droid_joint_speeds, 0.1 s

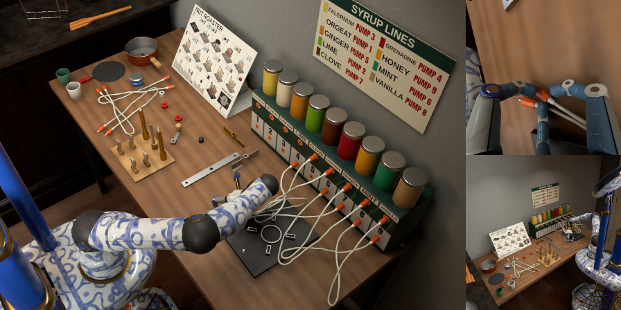R joints 57 67 63 91 149 -78 -117, 458 -51 10, -36 44 -82, 51 -65 -57, 24, tips 0 -20 133, 17 10 132, -18 10 133. Torso joints 513. Base. Camera -22 -772 1324, 38 53 -76, 81 -59 0

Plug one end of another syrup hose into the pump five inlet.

[-0.16, -0.39, -0.08, 0.31, -0.28, 0.24, 0.39, 0.78, 0.000, 0.000, 0.000, 0.000, 0.000, 0.000, 0.000, 0.000, 0.000, 0.000, 0.000, 0.000, 0.00]
